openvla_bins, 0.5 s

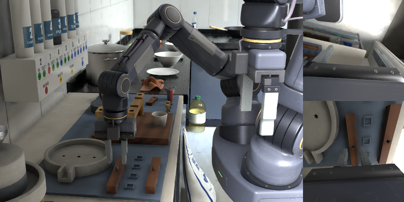R -100 166 1113, 0 95 30, 100 2 -9, 32. L 182 25 678, 1 95 30, 4 30 -95, 110. Base. Camera 565, 0 -95 -30

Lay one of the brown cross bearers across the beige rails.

127 149 135 127 130 129 73 128 128 128 128 128 128 255 128 128 128
